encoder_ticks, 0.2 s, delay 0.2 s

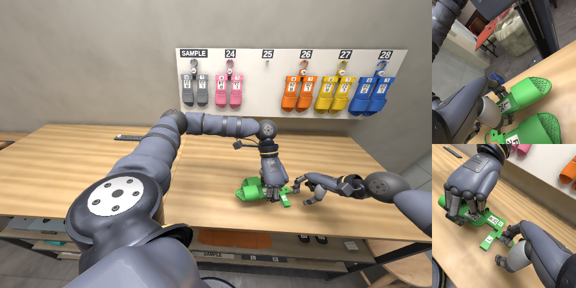R joints 86 21 -97 84 104 -44 -2, 527 63 57, -24 13 -96, 46 89 0, 30, tips 15 24 124, 24 69 125, 6 69 125, -10 40 66, -21 39 60. L joints 79 52 -84 103 118 -75 -82, 441 158 68, 8 -6 -99, 57 82 0, 41, tips 15 -18 125, 23 -74 126, 7 -74 125, -10 -42 57, -22 -41 51. Torso joints 666. Base. Head 48 40. Camera 108 63 538, 51 57 -64, 74 -67 0
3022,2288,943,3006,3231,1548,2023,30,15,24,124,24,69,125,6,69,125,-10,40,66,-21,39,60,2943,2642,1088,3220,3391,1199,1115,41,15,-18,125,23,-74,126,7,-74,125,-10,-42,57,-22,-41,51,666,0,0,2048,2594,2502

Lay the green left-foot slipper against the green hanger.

3024,2289,944,3008,3232,1547,2025,30,15,24,124,23,70,125,7,70,125,-10,40,66,-21,39,59,2948,2615,1079,3212,3389,1207,1115,26,16,-30,123,23,-69,125,6,-68,124,-10,-42,57,-21,-41,51,664,0,0,2048,2593,2502
